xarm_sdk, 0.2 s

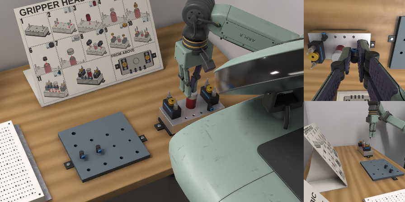R 577 -106 169, 0 1 -100, 1 100 1, 11. Base. Camera -271 483 1070, 64 -36 -68, -47 -88 3
arm.set_servo_cartesian([576.8, -106.1, 168.6, 179.4, 0.1, 179.5])
arm.set_gripper_position(79)
base.move(0.0, 0.0, 0.0)

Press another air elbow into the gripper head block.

arm.set_servo_cartesian([573.6, -148.5, 153.6, 179.8, 0.0, 179.4])
arm.set_gripper_position(3)
base.move(0.0, 0.1, 0.0)
